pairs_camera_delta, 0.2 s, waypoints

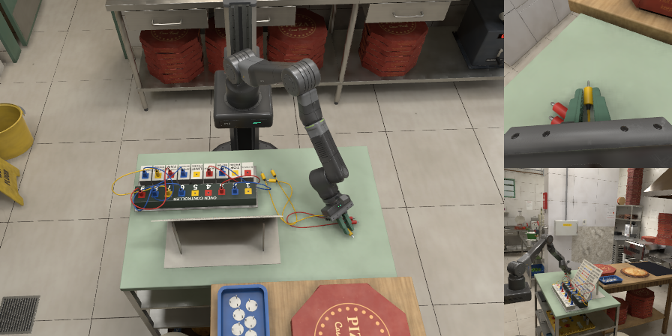R 359 228 1695, 47 86 21, -78 52 -36, 14. Base. Camera 1536, -1 -58 -81

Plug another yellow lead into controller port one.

position x=+1 y=-4 z=-5 rotation rx=+0.3 ry=+0.5 rz=-0.4 grip=-14 | base forward=+0 left=+0 turn_left=+0.0
